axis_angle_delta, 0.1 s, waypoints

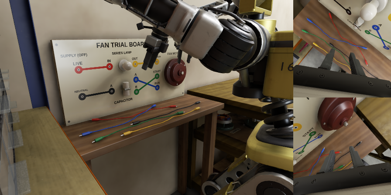R 383 -205 245, 32 -27 -91, -64 -77 0, 40. L 403 55 244, 41 9 -91, 21 -98 0, 40. Base. Camera -90 638 329, 63 -73 -28, -76 -65 -3

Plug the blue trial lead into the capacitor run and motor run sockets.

right position: 0.0 -0.1 0.0; rotation: 0.29 0.07 0.95 0.8
left position: 0.0 -0.1 0.0; rotation: -0.11 0.65 -0.75 0.6
base: 0.0 0.0 5.1
